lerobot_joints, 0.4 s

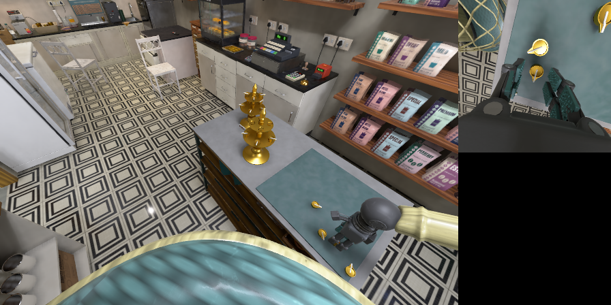R joints 112 63 38 137 72 61 10, 467 -282 941, 0 0 -100, 90 -43 0, 47. Torso joints 795. Base. Camera 123 29 1642, 62 26 -74, 39 -92 0
{"j1.pos": 112.0, "j2.pos": 62.5, "j3.pos": 38.2, "j4.pos": 137.1, "j5.pos": 72.2, "j6.pos": 60.9, "j7.pos": 9.9, "grip.pos": 42, "t1.pos": 795.3, "forward.pos": 0.0, "left.pos": 0.0, "turn_left.pos": 0.0}

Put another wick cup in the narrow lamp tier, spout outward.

{"j1.pos": 109.5, "j2.pos": 61.9, "j3.pos": 37.6, "j4.pos": 136.0, "j5.pos": 69.7, "j6.pos": 59.3, "j7.pos": 10.6, "grip.pos": 42, "t1.pos": 795.9, "forward.pos": -0.1, "left.pos": 0.0, "turn_left.pos": 0.0}
